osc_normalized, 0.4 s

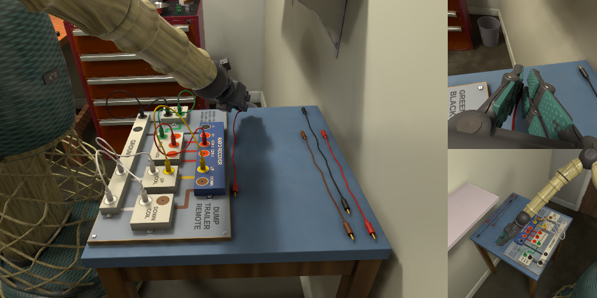R 686 148 57, 18 77 -61, 98 -22 0, 10. Camera 850 -690 493, -21 79 -58, 97 23 -3

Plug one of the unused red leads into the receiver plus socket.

[0.007, -0.313, 0.535, -0.156, 0.061, -0.371, 1.00]
